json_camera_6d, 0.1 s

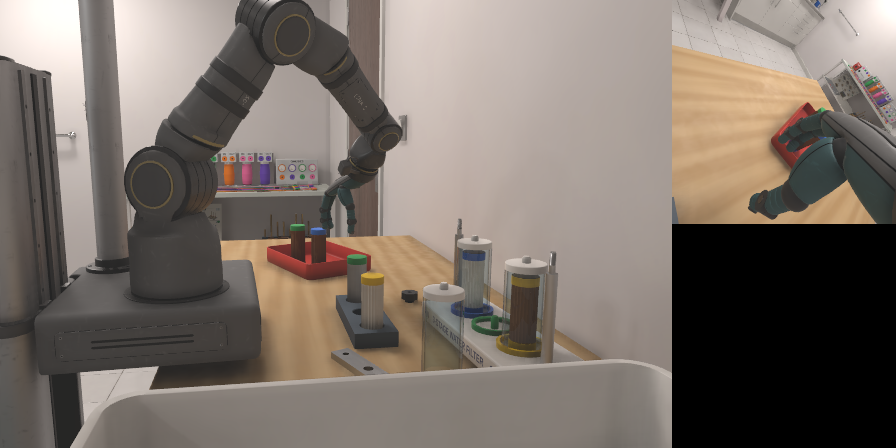R 6 4 1093, 1 99 17, -62 -13 78, 61, tips 13 2 104, 20 76 106, 5 76 105. Base. Camera 328, 0 -99 -16
{"arm": {"position": [0.006, 0.004, 1.093], "rotation": [-0.786, 0.108, -0.609, -0.619, -0.125, 0.776], "gripper": 0.061, "thumb": [0.013, 0.002, 0.104], "index": [0.020, 0.076, 0.106], "middle": [0.005, 0.076, 0.105]}, "base": [0.000, 0.000, 0.000]}

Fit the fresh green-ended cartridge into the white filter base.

{"arm": {"position": [0.029, 0.013, 1.033], "rotation": [-0.769, 0.111, -0.629, -0.639, -0.122, 0.759], "gripper": 0.062, "thumb": [0.013, 0.001, 0.105], "index": [0.020, 0.077, 0.105], "middle": [0.005, 0.076, 0.105]}, "base": [0.000, 0.000, 0.000]}
